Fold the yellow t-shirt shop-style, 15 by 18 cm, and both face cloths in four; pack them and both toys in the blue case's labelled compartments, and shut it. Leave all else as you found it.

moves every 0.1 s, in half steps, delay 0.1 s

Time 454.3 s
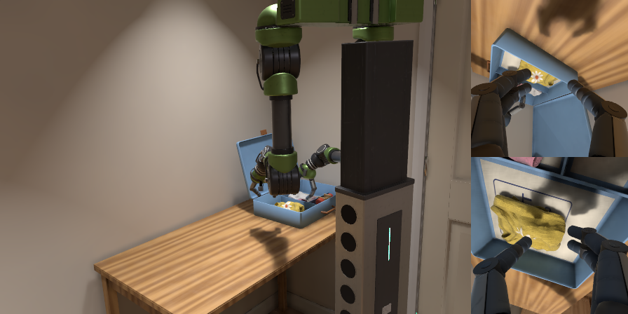C514 R567668731476597498588521457052t500465645i512534647m488534647e620599643 L523651688521587544405508530052t500535645i512466646m488466646e529599571

R505498497494512500500 L530500498492536529500
R503498497493512502500 L530502498492536529500
R502498499495512503500 L529500500492536529500
R503500497496512501500 L529502502492534529500
R503498497496512501500 L528502505493534527500
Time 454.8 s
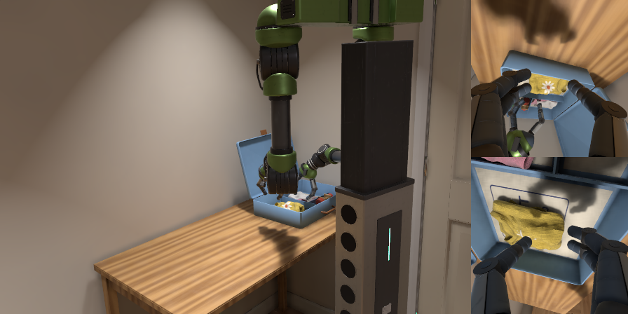C514 R568668730474597496583520448052t500465645i512534647m488534647e620599642 L529651688511593534416490554052t500535645i512466646m488466646e529599573

R503498497496512501500 L529504514494530523500
R503498497496512501500 L534506526495526519500
R503498497496512501500 L548516544497514512500
R503498497496512501500 L562526563
R503500497494512500500 L574538576498498499500
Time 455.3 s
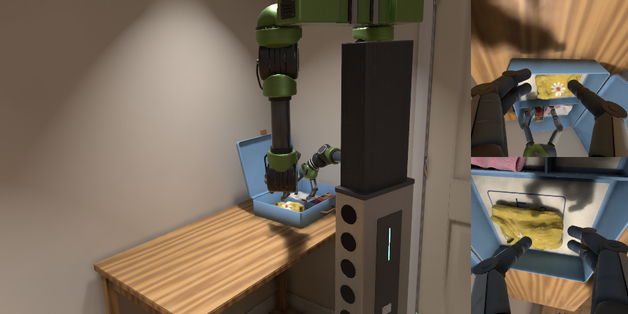C514 R568668730474596495578518440052t500465645i512534647m488534647e620599641 L538654695504596529428483567052t500535645i512466646m488466646e530599583

R504504495494512500500 L577548581499496498500
R504508493494512500500 L572558576497496495500
R504512493494512498500 L561564564
R502510492494510498500 L546560546
R502508492 L531548529499500498500
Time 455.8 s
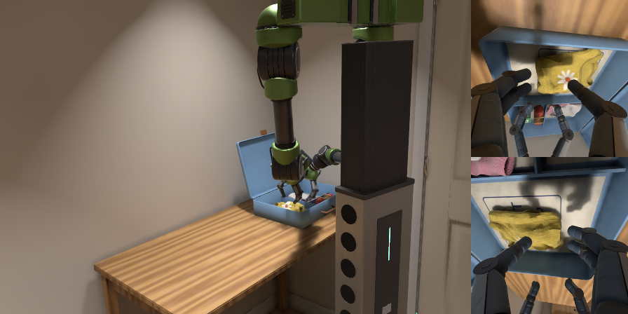C514 R569670729473596492572515432052t500465645i512534647m488534647e620599640 L552667711505596527426485566052t500535645i512466646m488466646e537595603

R500504494498504499500 L517530513
hold
hold
R501498498
hold
hold
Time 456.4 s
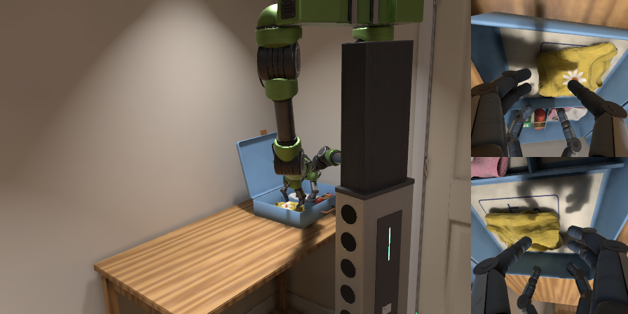C514 R569671729473596492571514431052t500465645i512534647m488534647e620599640 L554671713506596527426486566052t500535645i512466646m488466646e539594607

R502504499 L501504498t500499500i500501500
R503512497498500499500t500501500m500499500 L501512496501500498500t500500501i500500501
R505520497i500499500 L504520495499500498500t500496500i500503500m500503500
R507526498497500497500 L504526493497500497500t500498500i500502500m500501500
R507530498t500504499i500496499m500497499 L504530493497500497500t500494499i500505499m500504500
R505532497497500495500t500501500i500499500m500499500 L504532493497500497500t500500501i500501500m500501500
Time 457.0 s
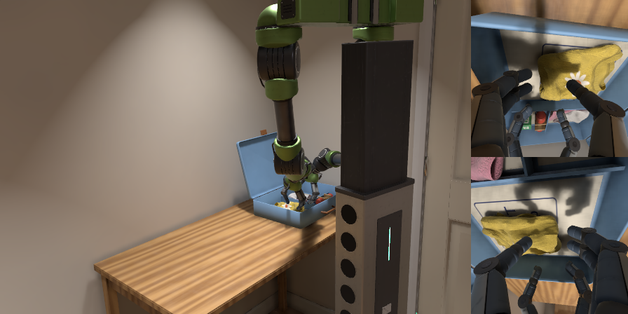C514 R570675729474596490571512431050t500466645i512533647m488533647e620599642 L555674712507596526426488566048t500533645i512468647m488468646e539593609

R501532496t500504500i500497500m500497500 L504532495t500501500
R501532496499502498500t500499500i500500501m500500501 L501532496499498498500m500499500
R499532496t500499500 L501532498t500501500i500499500
R497532495i500501500m500501500 L501532498
R495530495 L502532501
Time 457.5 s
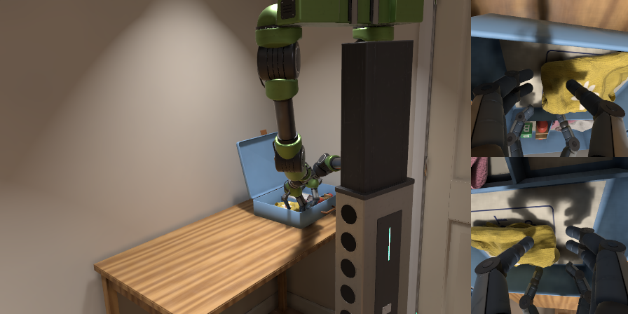C514 R571682728476596489571510430047t500468645i512532647m488532647e619599645 L556682712509597524425490566048t500533645i512469647m488468646e541592613

R494530492 L504530501
R494526492 L502526501
R496520493 L502518499
L501510498
L501504498
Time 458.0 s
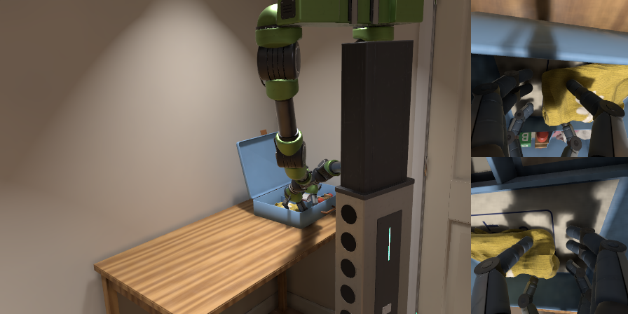C514 R570688727476596489571510430048t500467645i512532646m488532647e619599646 L556688712509597524425490566048t500533646i512468647m488468646e542589618

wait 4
Rt500500501 Li500499501
Ri500501501
Li500498501
Lt500499500
Ri500502501
hold
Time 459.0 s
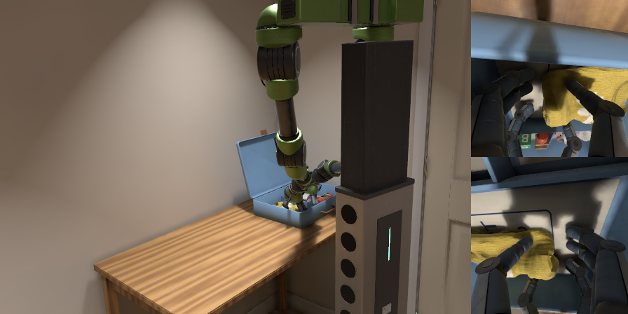C514 R570688727476597490571510430048t500467645i512531647m488532647e619599646 L556688713509597524425490566047t500533646i512469647m488468646e542589618

Rt500500499 Li500497501
hold
Ri500503500
hold
hold
Li500496500
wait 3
Li500497501
Lt500501500
hold
Rt500501501
hold
hold
Ri500502501
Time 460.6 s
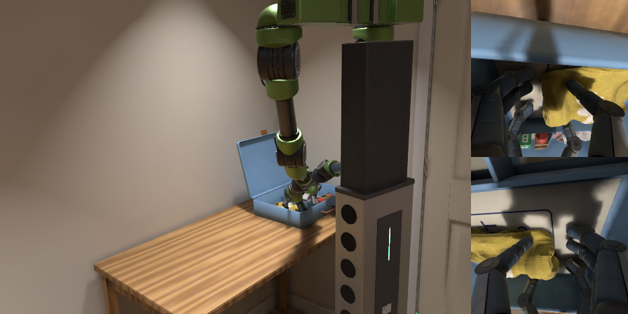C514 R570688727476597489571510430048t500467646i512532647m488532647e619599646 L556688713509597524425490566048t500533646i512468646m488468646e542589618

hold
hold
hold
Rt500499500
Rt500499499
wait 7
Li500497501
hold
hold
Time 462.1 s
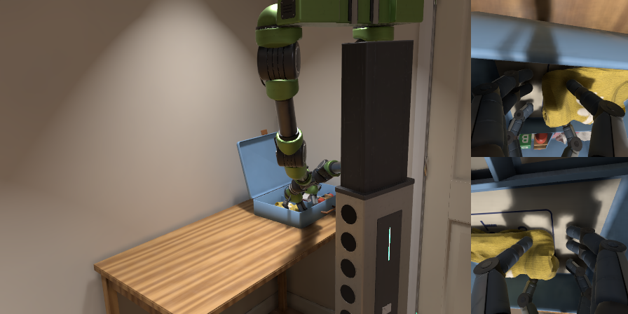C514 R570688727476597489571510430048t500467645i512532647m488532647e619599646 L556688713509597524425490566048t500533646i512468647m488468646e542589618

hold
Rt500501501
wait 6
Rt500500499i500501500
hold
hold
Rt500499500
hold
hold
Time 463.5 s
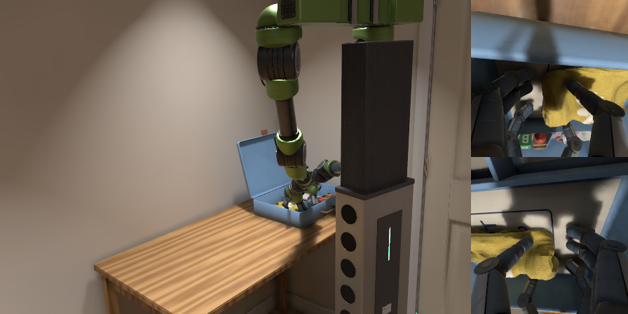C514 R570688727476597489571510430048t500467645i512532646m488532647e619599646 L556688713509597524425490566048t500533646i512468647m488468646e542589618

hold
hold
hold
Li500496501
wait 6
Rt500500501
hold
Rt500501500
hold
hold
Ri500501501
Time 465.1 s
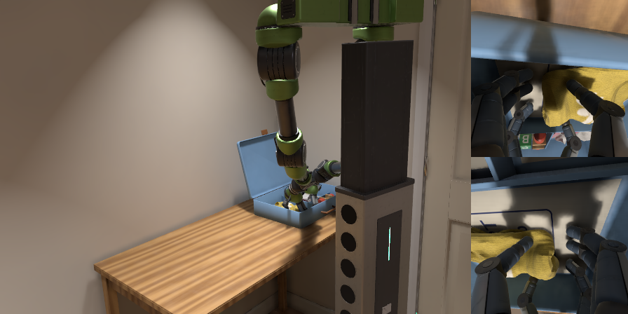C514 R570688727476597489571510430048t500467646i512532647m488532647e619599646 L556688713509597524425490566048t500533646i512468647m488468646e542589618

hold
hold
hold
Li500496500
hold
hold
Rt500499500i500501500
hold
Li500497501
Lt500499500
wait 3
Li500498501
hold
hold
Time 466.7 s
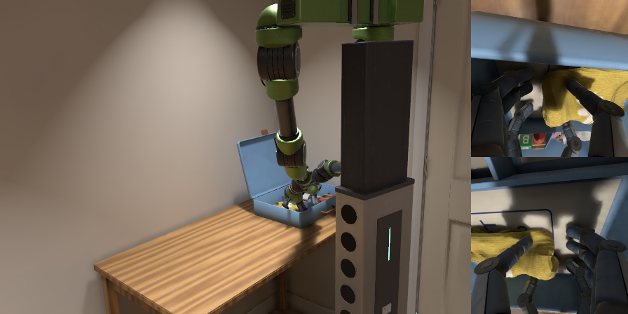C514 R570688727476597489571510430048t500467646i512532646m488532647e619599646 L556688713509597524425490566048t500533646i512468647m488468646e542589618

Rt500501500
hold
hold
hold
Lt500501500
hold
Ri500502501
Lt500499500
Lt500499500
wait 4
Ri500502500
hold
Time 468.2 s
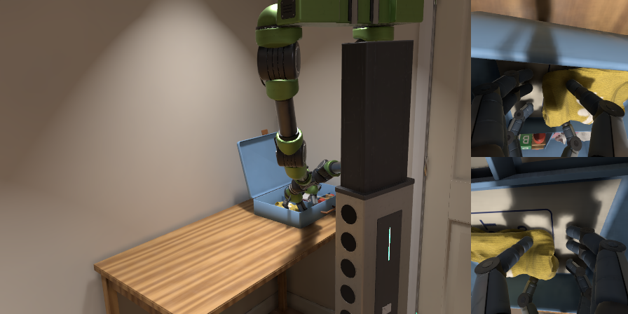C514 R570688727476597489571510430048t500467646i512532646m488532647e619599646 L556688713509597524425490566048t500533646i512468647m488468646e542589618

hold
Rt500500499
hold
hold
hold
Rt500500501
hold
Li500497500
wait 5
Ri500501501
Li500498501
hold
hold
hold
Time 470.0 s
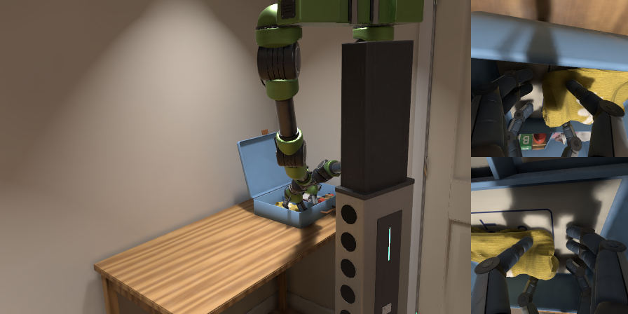C514 R570688727476597489571510430048t500467646i512532647m488532647e619599646 L556688713509597524425490566048t500533646i512468646m488468646e542589618

hold
hold
Li500497501
hold
hold
hold
hold
Ri500502500
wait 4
Li500496501
hold
hold
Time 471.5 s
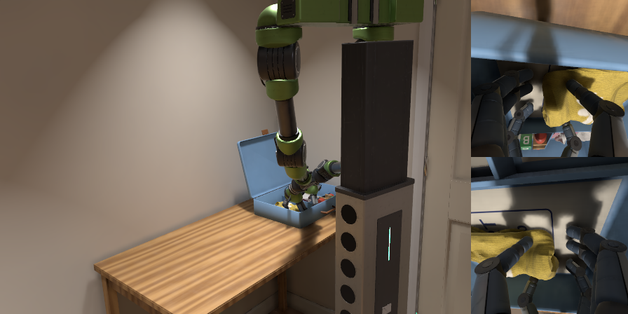C514 R570688727476597489571510430048t500467646i512532646m488532647e619599646 L556688713509597524425490566048t500533646i512468647m488468646e542589618

hold
hold
hold
Rt500500499
Li500496500
Ri500501501
hold
hold
Rt500499501 Li500497501
hold
Rt500500501
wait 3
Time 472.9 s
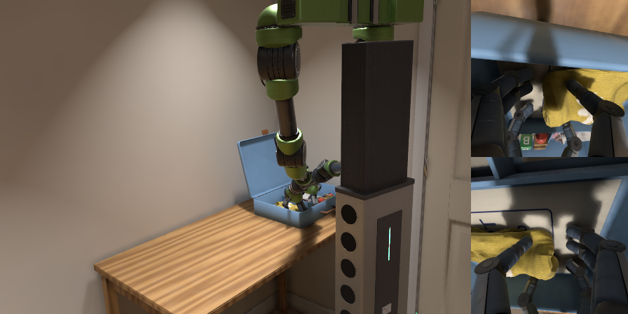C514 R570688727476597489571510430048t500467646i512532647m488532647e619599646 L556688713509597524425490566048t500533646i512468646m488468646e542589618

hold
hold
Ri500501500
Li500497501
hold
hold
hold
Rt500501499
Li500497501
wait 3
Ri500502500
Rt500500501
hold
hold
Ri500501501
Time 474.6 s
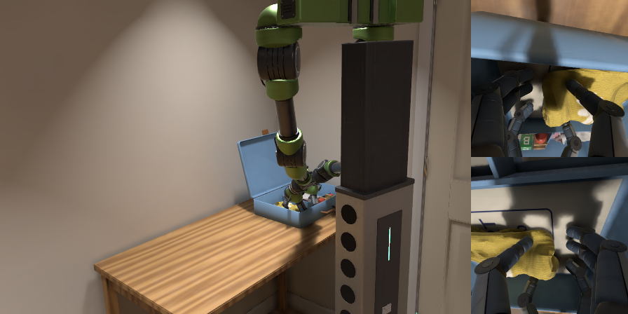C514 R570688727476597489571510430048t500467646i512532647m488532647e619599646 L556688713509597524425490566048t500533646i512468647m488468646e542589618

hold
hold
Rt500499500
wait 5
Li500497500
hold
hold
Rt500500499
hold
Rt500501500
hold
Li500497501
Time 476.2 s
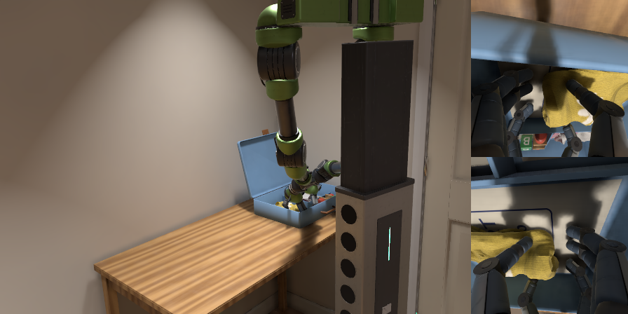C514 R570688727476597489571510430048t500467645i512532647m488532647e619599646 L556688713509597524425490566048t500533646i512468646m488468646e542589618

hold
R496500499t500502500i500499500m500498500 L499500498t500498499i500500501m500501500
R494500500t500509498i500493499m500493499 L496500501502500501500t500490498i500507499m500507499
R493500502501500502500t500517495i500486497m500486497 L493500502t500482495i500513497m500514497
R493500504t500527490i500477494m500478494 L493500504t500472490i500523494m500522494
R495500505t500521493 L493500502502500501500t500478492i500519495m500518495
R495498503504500501500t500490505i500506503m500506503 L496498501503500503500t500511505i500494503m500494503
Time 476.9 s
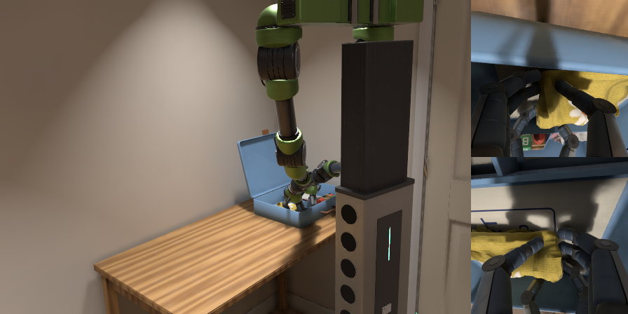C514 R569688728475596490571511430005t500491638i512513642m488513642e618599647 L555688714509596525426490566004t500508638i512487642m488487642e542589619

R496498501t500481509i500511505 L496498501t500520509i500489505m500489505
R496498501t500480508i500511504m500513505 L496498501t500522508i500488504m500488504
R496498501501502502500t500495502i500502501m500502501 L496498501501498502500t500505502i500498501m500498501
R495500503m500498500 L496500501t500496499i500502500m500502500
R495500503503502503500t500505498i500499500m500497499 L496500501503498503500t500485496i500509498m500509498
